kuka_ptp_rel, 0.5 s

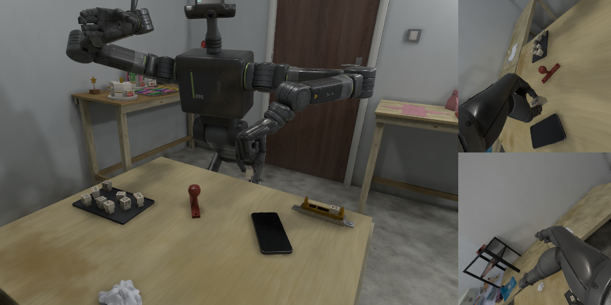R joints 121 47 -71 131 -140 86 -21, 512 -99 486, 72 68 -13, 69 -72 3, 96, tips 15 -12 123, 21 106 124, 4 106 125, -13 107 122, -28 104 102. L joints 117 79 -110 117 97 -43 -32, 486 295 127, 27 8 -96, -48 87 -6, 6, tips 15 -32 124, 16 -61 125, 7 -45 63, -10 -43 56, -22 -41 51. Torso joints 168. Camera 1159 487 439, -87 -32 -36, -36 93 3

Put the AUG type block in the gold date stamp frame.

R: PTP_REL {A1 0.35, A2 -0.09, A3 0.21, A4 -0.22, A5 0.33, A6 0.07, A7 -0.21}
L: PTP_REL {A1 -1.46, A2 15.61, A3 2.09, A4 2.52, A5 -15.63, A6 -1.70, A7 16.38}
L: GRIP(0.0)
SET_torso({t1 -1.9})
